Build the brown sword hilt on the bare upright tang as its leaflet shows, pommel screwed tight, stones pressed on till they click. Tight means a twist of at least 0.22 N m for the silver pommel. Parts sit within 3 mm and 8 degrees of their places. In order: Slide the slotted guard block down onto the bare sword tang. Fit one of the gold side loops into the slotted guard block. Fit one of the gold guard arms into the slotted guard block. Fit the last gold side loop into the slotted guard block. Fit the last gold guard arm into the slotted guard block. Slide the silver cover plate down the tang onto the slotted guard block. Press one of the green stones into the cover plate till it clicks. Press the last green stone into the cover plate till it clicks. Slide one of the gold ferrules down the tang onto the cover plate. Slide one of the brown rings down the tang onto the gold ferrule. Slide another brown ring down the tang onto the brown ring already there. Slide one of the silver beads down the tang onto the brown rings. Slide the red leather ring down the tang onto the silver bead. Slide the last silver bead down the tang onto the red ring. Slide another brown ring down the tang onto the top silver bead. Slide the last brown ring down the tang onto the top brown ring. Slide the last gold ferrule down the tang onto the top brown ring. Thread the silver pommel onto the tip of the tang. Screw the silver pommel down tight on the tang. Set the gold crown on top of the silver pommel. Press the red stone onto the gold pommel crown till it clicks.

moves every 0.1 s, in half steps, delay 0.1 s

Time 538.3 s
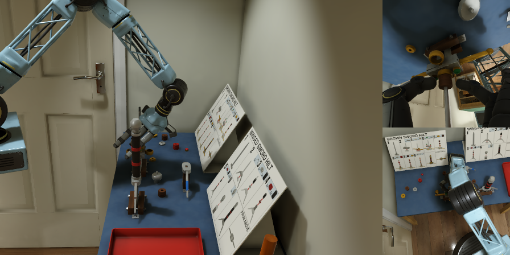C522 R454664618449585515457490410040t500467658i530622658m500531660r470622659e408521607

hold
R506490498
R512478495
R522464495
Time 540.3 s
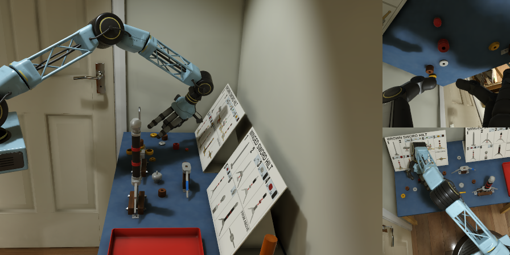C522 R481672682451585520445488417040t500467658i530625657m500531660r470625657e421557630

R468540574502510500500
R481538543502508500500
R487530523
hold
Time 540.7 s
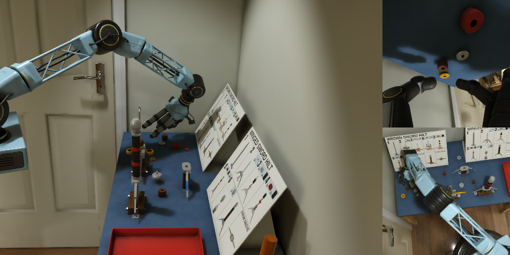C522 R475680698452585523440488421040t500467658i530624657m500531660r470625657e418564637

R498506500500502500500
hold
hold
R500514500502500498500
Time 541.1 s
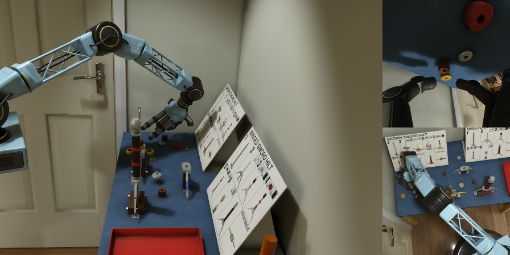C522 R474683699452585524439488421040t500467658i530624657m500531660r470625657e418565637

R500526500
R500534498
R500530500
R500526500
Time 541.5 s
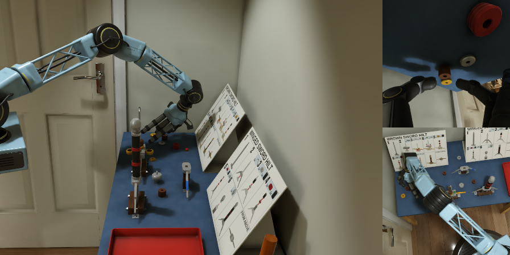C522 R474686699453585524439489421040t500467658i530624657m500531660r470625657e418567638

R500522500
R500516500
R500508500
R500504500
